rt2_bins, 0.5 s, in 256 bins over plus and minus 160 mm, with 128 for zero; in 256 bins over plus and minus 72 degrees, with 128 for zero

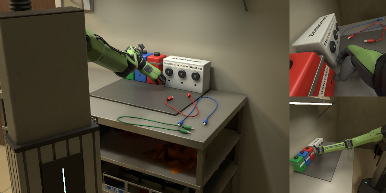R 388 -770 51, 37 -62 -70, -93 -28 -24, 45, tips 11 17 124, 22 77 125, 7 77 125, -10 40 66. Base. Camera -1126 350 654, 77 -53 -35, -56 -83 0

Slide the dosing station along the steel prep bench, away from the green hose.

0 129 125 127 128 127 128 130 132 128 128 129 128 128 128 128 128 128 128 128 128 128 128
